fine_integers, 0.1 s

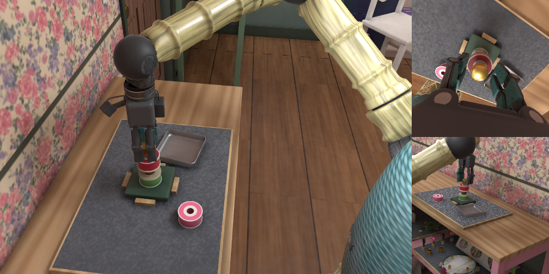R 702 0 155, 0 1 -100, 39 -92 -1, 56. Camera 380 549 730, 23 -72 -66, -95 -32 2
70187,-38,15501,-30735,-6194,-25,5627

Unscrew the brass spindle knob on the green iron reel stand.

70102,-72,15579,-31343,877,-44,5627
